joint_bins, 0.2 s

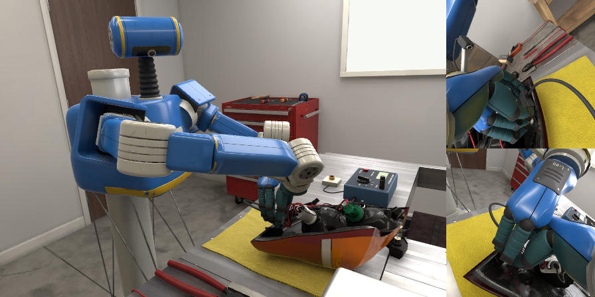R joints 82 61 -86 91 -49 67 125, 516 -141 89, -23 -11 -97, -8 99 -10, 40, tips 16 20 124, 21 75 125, 4 75 126. L joints 57 19 -45 99 66 -73 -15, 492 -142 107, 9 -9 -99, -6 99 -9, 40, tips 15 -18 124, 22 -73 125, 5 -73 125. Torso joints 531. Base. Camera 672 -841 489, -38 88 -27, 92 38 -6

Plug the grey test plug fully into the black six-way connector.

128 128 128 128 128 128 128 68 128 128 128 128 128 128 128 128 128 128 128 128 129 128 128 129 66 128 128 128 128 128 128 128 128 128 128 128 128 128
